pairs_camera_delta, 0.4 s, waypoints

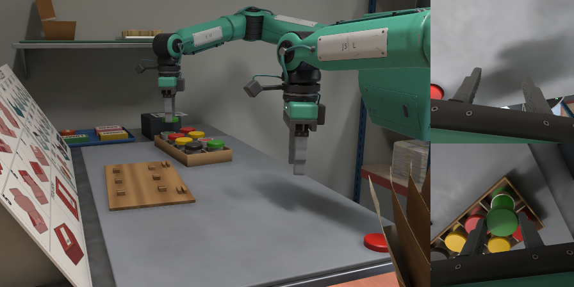R -136 -82 1303, 0 97 24, 7 -24 97, 48. L 155 37 826, -1 97 24, 4 -23 97, 63. Base. Camera 332, 0 -97 -23

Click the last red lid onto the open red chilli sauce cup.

R: position x=-14 y=+6 z=+6 rotation rx=+0.1 ry=-0.1 rz=+0.4 grip=-10 | L: position x=+61 y=+21 z=-85 rotation rx=-0.2 ry=+0.1 rz=-0.3 | base forward=+0 left=+0 turn_left=+0.0
